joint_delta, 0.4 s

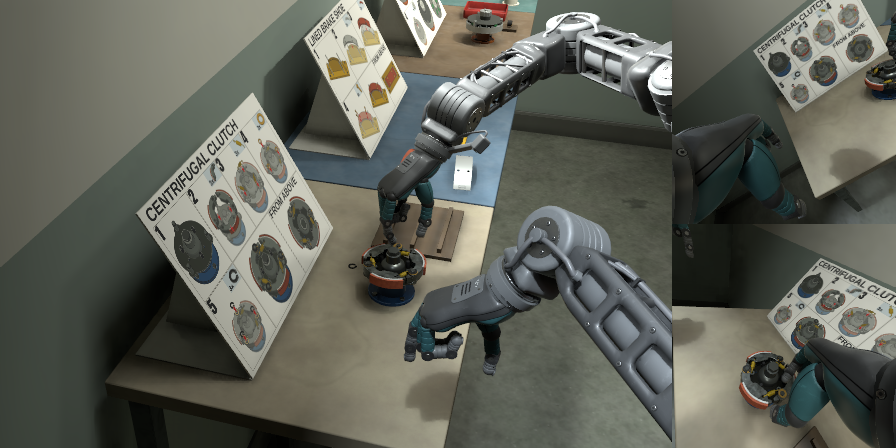R joints 57 81 -66 127 70 -49 34, 464 -257 93, -6 17 -98, 95 32 0, 23, tips 15 20 124, 15 73 125, 6 44 74, -10 40 66. L joints 82 54 -79 129 57 -77 60, 469 118 159, 0 0 -100, -95 30 0, 56, tips 15 2 124, 15 -95 126, 6 -43 74, -10 -40 66. Torso joints 288. Base. Camera 656 793 802, -6 -84 -55, -100 7 1

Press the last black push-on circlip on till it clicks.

R491502495500492511501499t500500500i500499500m500500500r500500500 L500500500500500500500501t500500500m500500500r500500500 B500500500
